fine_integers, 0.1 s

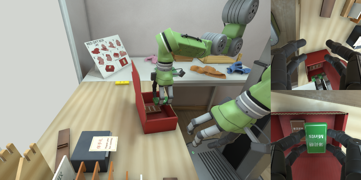R 515 -14 903, 0 0 -100, 0 100 0, 41, tips 18 -28 146, 18 29 146, -18 29 146, -18 -28 146. L 480 235 928, 34 -26 -90, 94 0 35, 40, tips 18 28 147, 18 -28 147, -18 -28 147, -18 28 146. Base. Camera 718 469 1258, -15 -85 -51, -98 18 -1
51491,-1386,90251,60,-31413,42,4126,1848,-2805,14634,1842,2921,14616,-1842,2910,14627,-1842,-2812,14636,47975,23503,92775,19542,18669,849,4027,1800,2807,14693,1842,-2820,14676,-1842,-2824,14679,-1842,2775,14646,0,0,0

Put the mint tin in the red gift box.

52183,-1331,88889,60,-31412,39,2637,1848,-1960,14455,1842,1674,14337,-1842,1619,14352,-1842,-1498,14290,47986,23529,92760,19555,18682,845,4033,1802,2804,14697,1842,-2767,14707,-1842,-2828,14711,-1842,2836,14672,12,-12,0
